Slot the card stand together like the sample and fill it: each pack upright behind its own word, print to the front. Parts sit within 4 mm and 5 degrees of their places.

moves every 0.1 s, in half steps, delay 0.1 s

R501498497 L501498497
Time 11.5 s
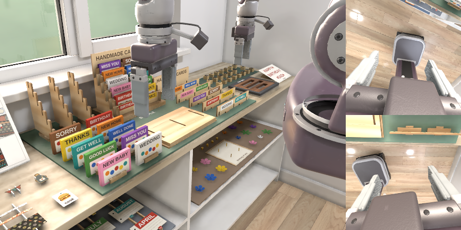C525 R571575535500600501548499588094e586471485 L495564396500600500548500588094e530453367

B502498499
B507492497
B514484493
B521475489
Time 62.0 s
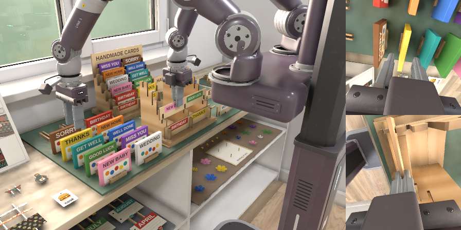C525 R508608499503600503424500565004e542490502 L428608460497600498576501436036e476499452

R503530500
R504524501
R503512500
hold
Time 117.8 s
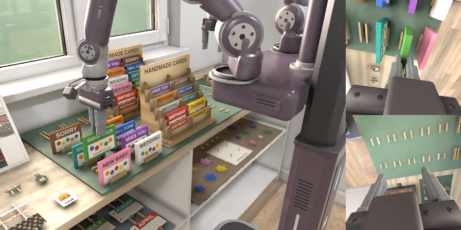C525 R547574578499600501424499565070e579467541 L452601440497600498576501435011e482482440

L546434544
L565456562
L575470574
L578474577
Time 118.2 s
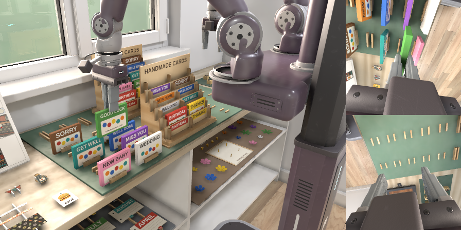C525 R547574579499600501424499565070e579467541 L464588452497600497576501435011e498469448

L580478579
L580482579
L578488580
L579490583
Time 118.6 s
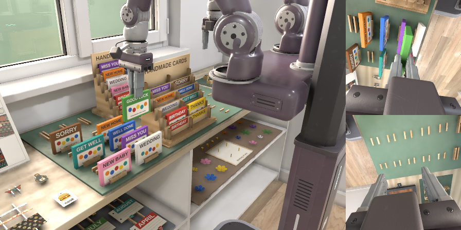C525 R547574579499600501424499565070e579467541 L478584467497600497576500435011e506465454

L577494584
L576494583
L576496583
L576498583
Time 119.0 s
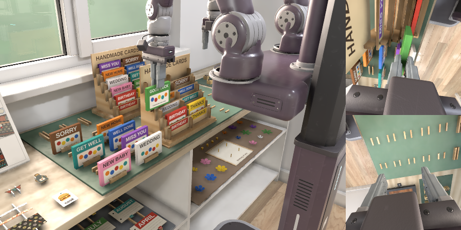C525 R547574579499600501424499565070e579467541 L494583484497600497576500435011e516463464

L577498584
L576498586
L574500584
L573500583501500499500
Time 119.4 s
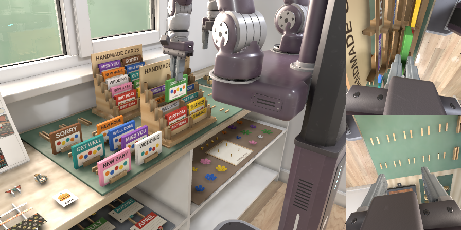C525 R547574579499600501424499565070e579467541 L509582502497600497576500435011e525464473

L567502575
L557504565
L538512544
L519516524
